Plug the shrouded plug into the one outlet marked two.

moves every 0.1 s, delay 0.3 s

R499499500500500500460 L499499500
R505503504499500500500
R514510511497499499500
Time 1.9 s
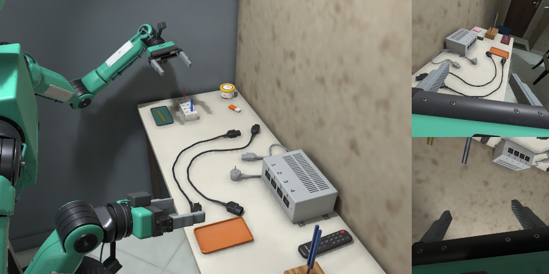C537 R490653392582530548443542571110e389706339 L472674590554529421417501444110e369707602

R523518520495497499500
R529525528493496500500
R530529535491494501500
R527532539488492502500
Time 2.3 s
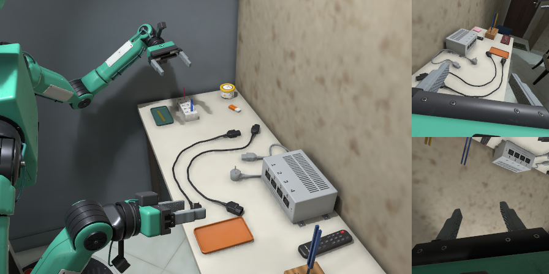C537 R497658397582531549442545568070e392705338 L472674590554529421417500444110e369707602

R521531540487490503500
R515529539486489504500
R510526537486489504500
R507524534487489504500
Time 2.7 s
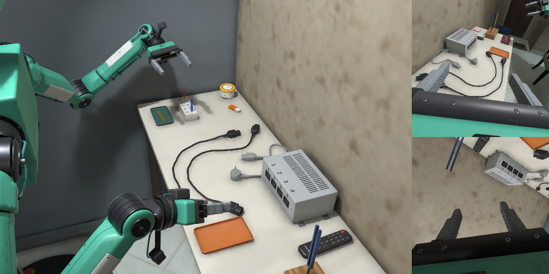C537 R509671413575542551434553553070e406695334 L472674590554529421417500444110e369707602

R504523533486488503500
R502522534485487503500
R500524538483485503500
R499528543480482502500
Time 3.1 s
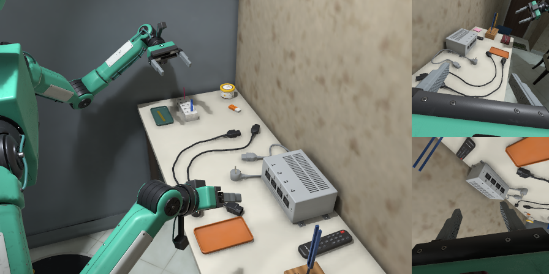C537 R513683429563557552424558529070e422685334 L472674590554529421417500444110e369707602

R497530547476480501500
R495532549474479500500
R494533549471478499500
R493534548469478499500
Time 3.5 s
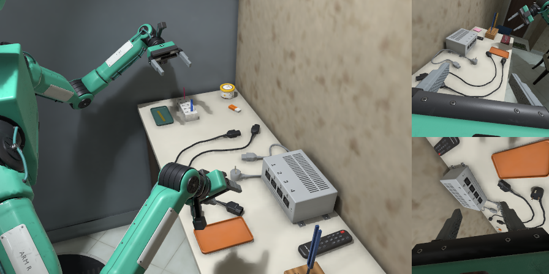C537 R514696447548574546419558491070e441689348 L472674590554529421417500444110e369707602

R494534545468479498500
R495535542466480498500e534501568
R498534536467483499500e530495566
R501531530470486500500e529481558
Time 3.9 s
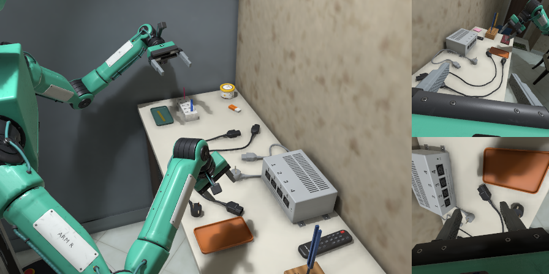C537 R512711468538590522431543442070e459691374 L472674590554529421417500444110e369707602

R504527521474489500500e525473548
R507521512481493500500e518476536
R505514505489496500500e510485522
R502505501496498500500
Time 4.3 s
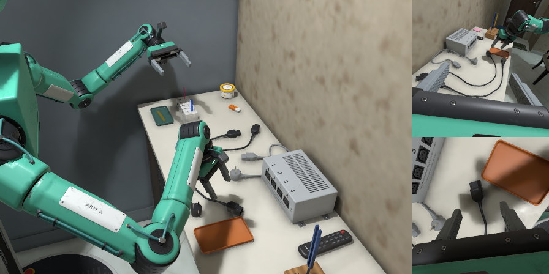C537 R513726482536592487447509416070e472684399 L472674590554529421417500444110e369707602

hold
R499499499
hold
hold
